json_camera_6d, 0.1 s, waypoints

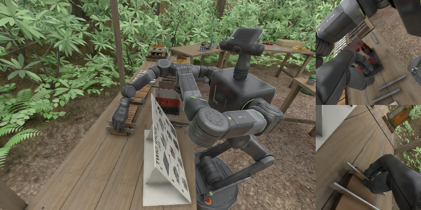R -216 139 855, -24 82 52, -10 51 -86, 0, tips 16 39 123, 23 51 125, 4 52 125, -12 51 121, -27 49 110. L 147 -42 857, -3 80 59, -17 58 -80, 13, tips 15 -33 124, 23 -60 125, 6 -61 126, -10 -40 66, -22 -39 59. Base. Camera 644, 4 -83 -56
{"right": {"position": [-0.216, 0.139, 0.855], "rotation": [0.965, 0.260, 0.044, -0.098, 0.509, -0.855], "gripper": 0.000, "thumb": [0.016, 0.039, 0.123], "index": [0.023, 0.051, 0.125], "middle": [0.004, 0.052, 0.125], "ring": [-0.012, 0.051, 0.121], "little": [-0.027, 0.049, 0.110]}, "left": {"position": [0.147, -0.042, 0.857], "rotation": [0.985, 0.123, -0.117, -0.167, 0.582, -0.796], "gripper": 0.013, "thumb": [0.015, -0.033, 0.124], "index": [0.023, -0.060, 0.125], "middle": [0.006, -0.061, 0.126], "ring": [-0.010, -0.040, 0.066], "little": [-0.022, -0.039, 0.059]}, "base": [0.000, 0.000, 0.000]}

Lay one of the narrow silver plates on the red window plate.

{"right": {"position": [-0.215, 0.102, 0.831], "rotation": [0.968, 0.249, 0.041, -0.094, 0.505, -0.858], "gripper": 0.000, "thumb": [0.019, 0.071, 0.107], "index": [0.019, 0.032, 0.116], "middle": [0.005, 0.042, 0.120], "ring": [-0.012, 0.046, 0.119], "little": [-0.027, 0.049, 0.110]}, "left": {"position": [0.147, -0.042, 0.857], "rotation": [0.985, 0.124, -0.117, -0.167, 0.582, -0.796], "gripper": 0.012, "thumb": [0.015, -0.033, 0.124], "index": [0.023, -0.060, 0.125], "middle": [0.006, -0.061, 0.126], "ring": [-0.010, -0.040, 0.066], "little": [-0.021, -0.040, 0.058]}, "base": [0.000, 0.000, 0.000]}
